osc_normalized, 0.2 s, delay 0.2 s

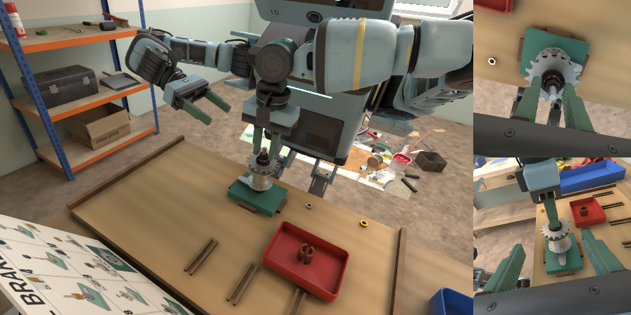R 416 -126 219, -2 94 -34, 100 2 1, 74. L 414 13 163, -1 0 -100, 2 -100 0, 28. Base. Camera 874 200 495, -70 -40 -59, -53 84 6

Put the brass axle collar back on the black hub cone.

[0.000, 0.000, 0.000, 0.000, 0.000, 0.000, -0.34, -0.005, 0.003, -0.002, 0.010, -0.003, 0.643, 0.49, 0.000, 0.000, 0.000]
